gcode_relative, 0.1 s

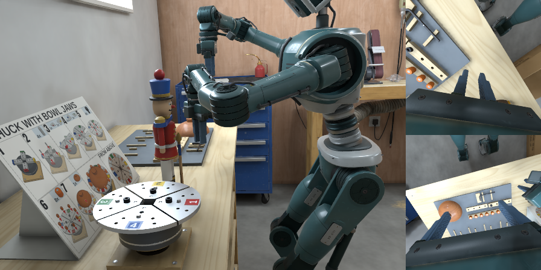R 402 -108 283, 0 0 -100, 0 100 0, 110. L 422 118 98, 0 1 -100, -62 78 1, 25. Base. Camera 262 1182 403, 14 -96 -26, -99 -12 -6

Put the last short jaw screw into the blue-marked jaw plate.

T2 G91 G1 X13.7 Y-19.2 Z-2.8 A-0.1 B0.0 C3.0 S24.6
